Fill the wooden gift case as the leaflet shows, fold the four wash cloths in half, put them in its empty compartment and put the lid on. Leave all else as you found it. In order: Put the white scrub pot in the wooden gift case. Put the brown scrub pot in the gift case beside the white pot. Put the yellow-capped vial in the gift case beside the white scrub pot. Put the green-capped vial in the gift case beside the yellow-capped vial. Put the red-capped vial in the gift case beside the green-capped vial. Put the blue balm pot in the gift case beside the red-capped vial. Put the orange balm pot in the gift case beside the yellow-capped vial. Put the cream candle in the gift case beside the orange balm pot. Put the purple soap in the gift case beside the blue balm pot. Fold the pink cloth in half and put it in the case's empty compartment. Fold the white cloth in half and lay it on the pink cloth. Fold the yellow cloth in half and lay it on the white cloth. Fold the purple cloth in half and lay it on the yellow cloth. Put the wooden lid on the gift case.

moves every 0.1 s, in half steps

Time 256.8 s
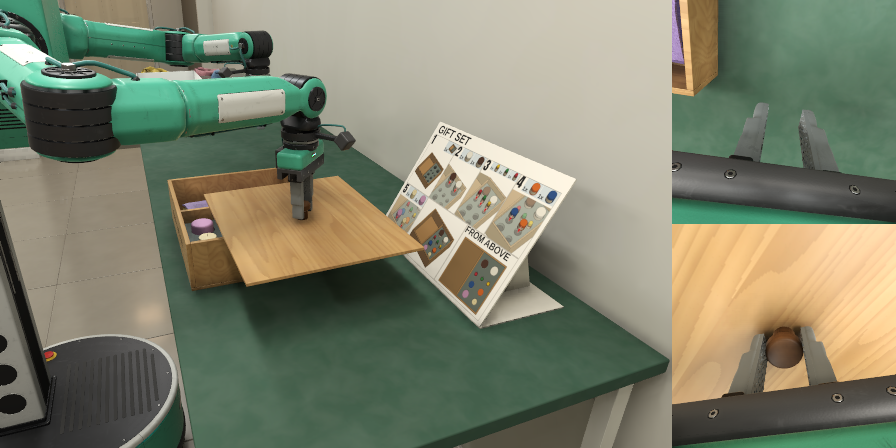C525 R484593473500600500468500405031e421532405 L447586604500600500461500592029e376541664

R460492552e518498517
R460494552
R460496552
R460496550
R460494552
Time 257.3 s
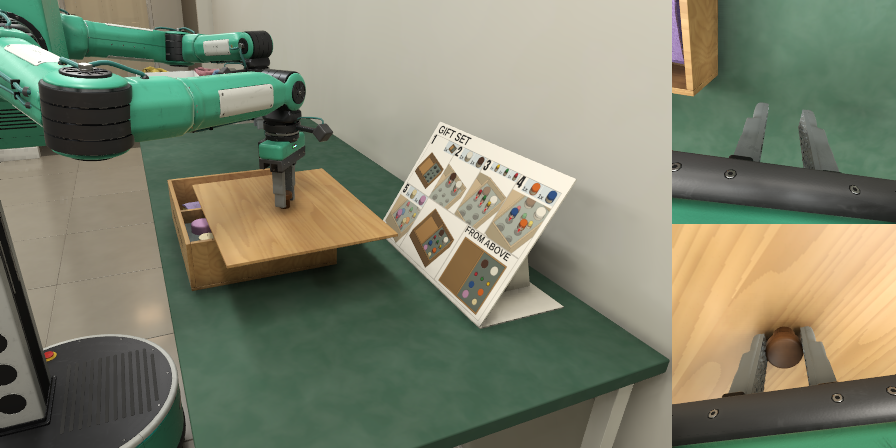C525 R475593486500600499468499405031e425533408 L447586604500600500461500592029e376541664

R460494552
R460496552
R460496552
R458494552
R458494552502500500500
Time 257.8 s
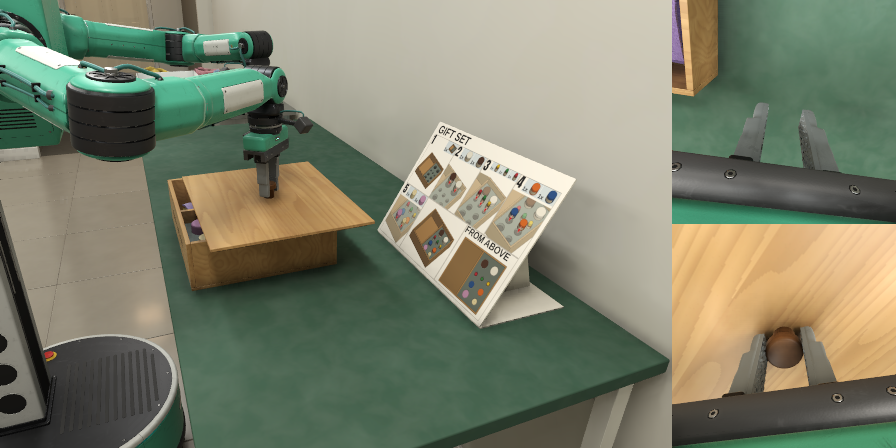C525 R465593499500600499468499405031e430535414 L447586604500600500461500592029e376541664

R458494552e525500532
R460494552
R460494550
R460496552
R460496552
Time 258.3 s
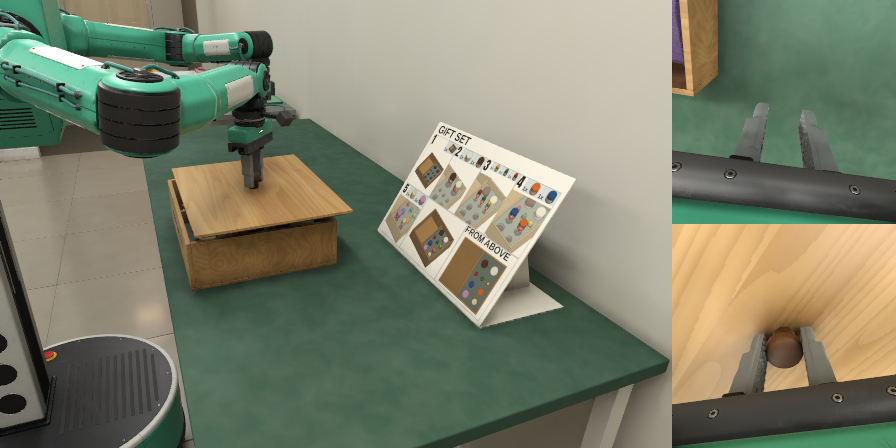C525 R455593512501600500468500405031e436536422 L447586604500600500461500592029e376541664

R462502547
R467510541
R476520528
R485526515
R492522505
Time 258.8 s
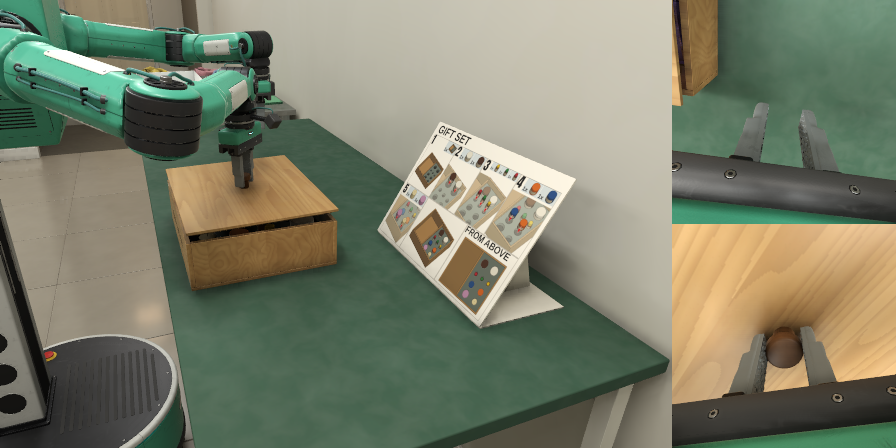C525 R449598521501600500468500405031e440540429 L447586605500600500461500592029e376541664

R496516500
hold
hold
R498494502500498500500
hold
hold
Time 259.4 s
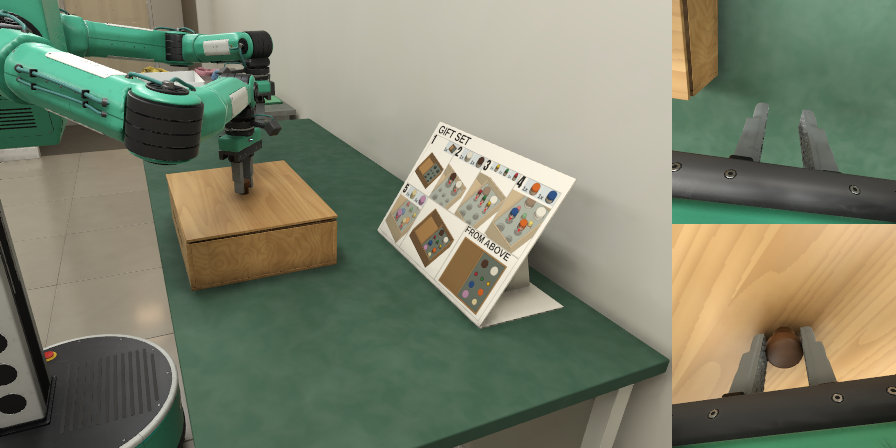C525 R449601521500600500468500405031e440541429 L447586604500600500461500592029e376541664

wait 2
R498494500498500498500
hold
R498496500496500500500
R498498500498500500500
R498498500
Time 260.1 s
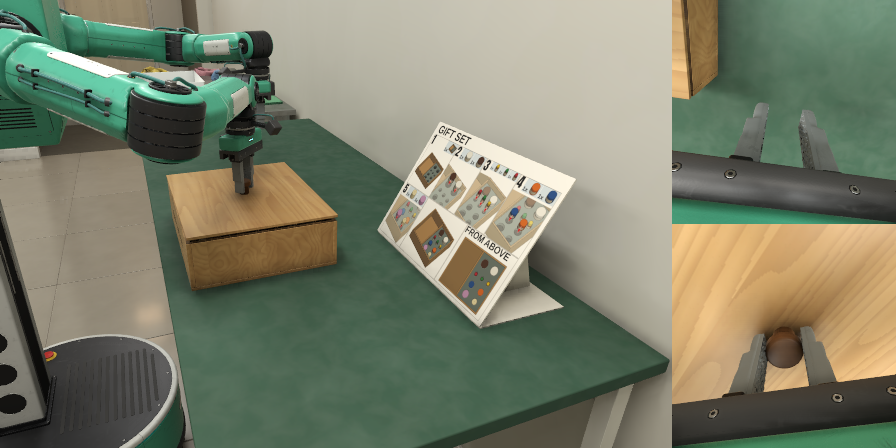C525 R449601521500600498468498405031e440541430 L447586605500600500461500592029e376541664

R498500500
R498502500
R496502500
R496502500
R496502500
R498504500
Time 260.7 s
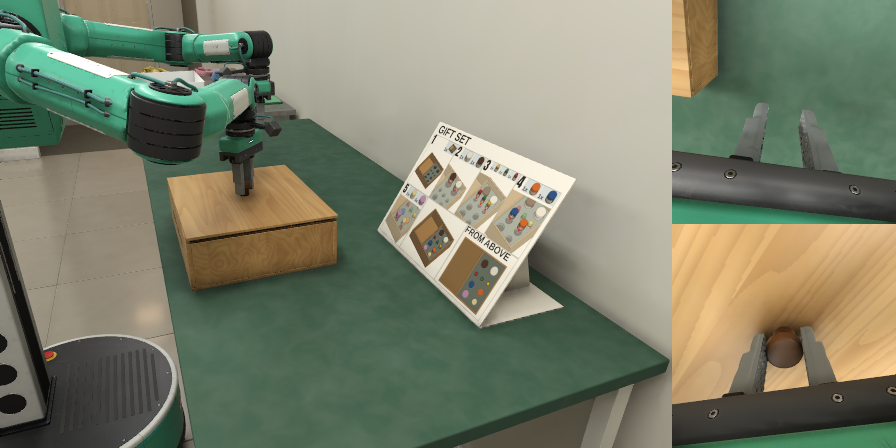C525 R449602521501600497468498405031e440541430 L447586604500600500461500592029e376541664

R498506500
R498496500500500500500
hold
hold
hold
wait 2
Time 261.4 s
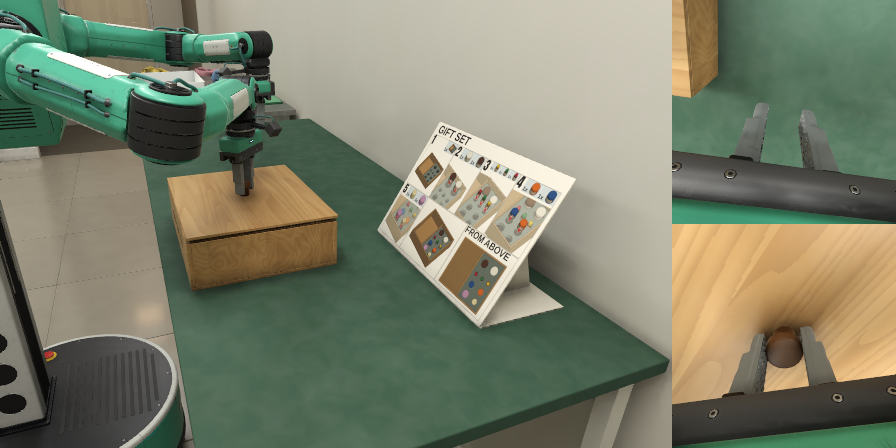C525 R449602521501600497468498405031e440541430 L447586604500600500461500592029e376541664

hold
R496496502
hold
R496496502500502500500
R496496502
hold
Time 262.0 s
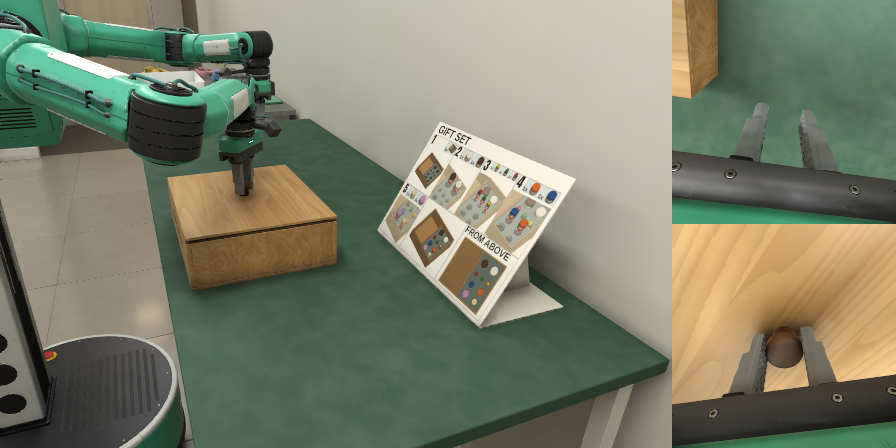C525 R449602521500600498467498406031e440541430 L447586604500600500461500592029e376541664

R496496500500500500500
R496498500502500500500
hold
R498498500
R498498500500500500500
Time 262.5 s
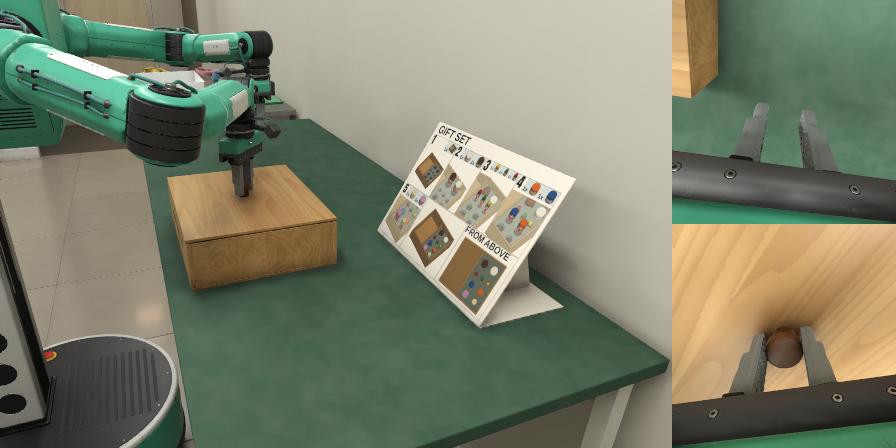C525 R449602521500600499467499406031e440542430 L447586604500600500461500592029e376541664

hold
R498498500
R498500500500500500500
hold
R496502500
R496504500
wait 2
R498496500
hold
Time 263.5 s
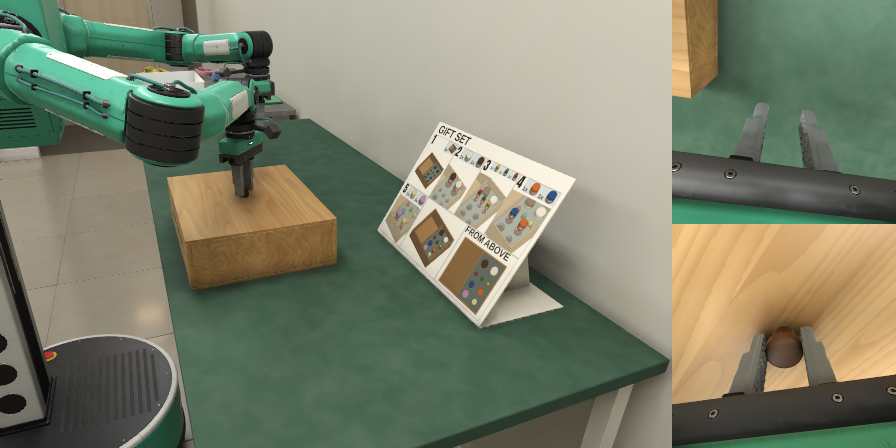C525 R449603521500600499467499406031e440542430 L447586604500600500461500592029e376541664

hold
hold
R498496500500500500529
R498498500
hold
